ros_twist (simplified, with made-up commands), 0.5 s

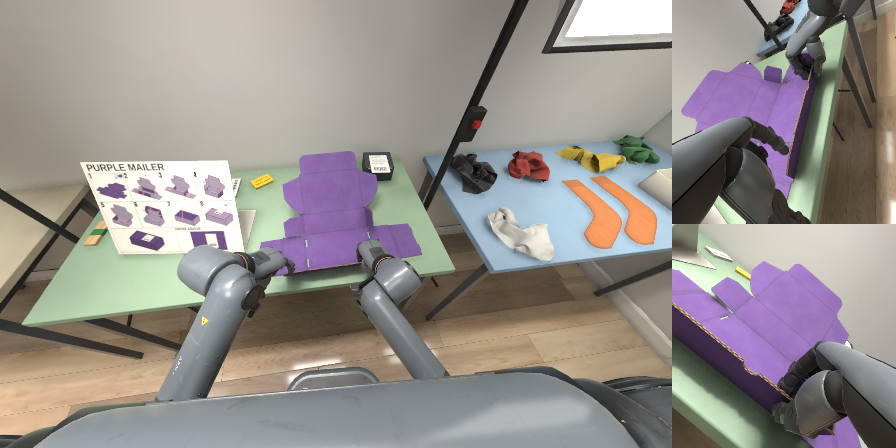R 443 -112 53, 17 3 -98, 97 14 18, 0, tips 17 40 122, 24 56 124, 6 55 123, -13 54 121. L 376 133 115, -1 10 -100, -76 64 7, 51, tips 17 -1 124, 28 -91 125, 6 -44 75, -13 -40 67. Base. Head -4 52. Camera 125 -6 661, 61 -4 -79, -7 -100 0

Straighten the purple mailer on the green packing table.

right_twist: {linear: {x: -0.004, y: 0.002, z: 0.000}, angular: {x: 0.00, y: 0.00, z: -0.08}}
right_gripper: {position: 0.000}
right_thumb: {thumb_x: 0.003, thumb_y: 0.001, thumb_z: -0.001}
right_index: {index_x: 0.000, index_y: 0.000, index_z: 0.000}
right_middle: {middle_x: 0.000, middle_y: -0.002, middle_z: -0.002}
right_ring: {ring_x: 0.000, ring_y: 0.000, ring_z: 0.000}
left_twist: {linear: {x: 0.000, y: 0.000, z: 0.000}, angular: {x: 0.00, y: 0.00, z: 0.00}}
left_gripper: {position: 0.051}
left_thumb: {thumb_x: 0.000, thumb_y: 0.000, thumb_z: 0.000}
left_index: {index_x: 0.000, index_y: 0.000, index_z: 0.000}
left_middle: {middle_x: 0.000, middle_y: 0.000, middle_z: 0.000}
left_ring: {ring_x: 0.000, ring_y: 0.000, ring_z: 0.000}
cmd_vel: {linear: {x: 0.000, y: 0.000}, angular: {z: 0.000}}
head: {pan: 0.00, tilt: 0.00}
